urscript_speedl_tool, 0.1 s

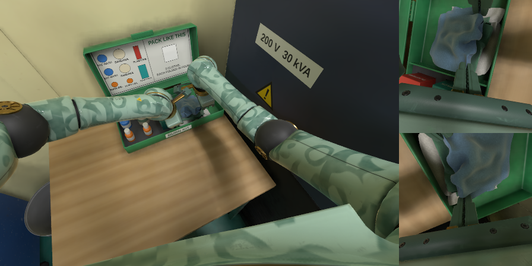R 14 547 499, 3 97 24, -36 -21 91, 2. L -84 551 455, 17 84 52, 40 42 -81, 2. Base. Head -11 56. Camera 616, 0 83 56, 100 0 0

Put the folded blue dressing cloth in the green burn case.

speedl(in_tool([0.003, 0.002, 0.009, -0.07, -0.02, 0.01]), a=5) # right
rq_move(227) # right
speedl(in_tool([-0.003, 0.000, 0.009, 0.00, 0.00, 0.00]), a=5) # left
rq_move(227) # left
set_base([0.000, 0.000, 0.00])
set_head([0.00, 0.00])
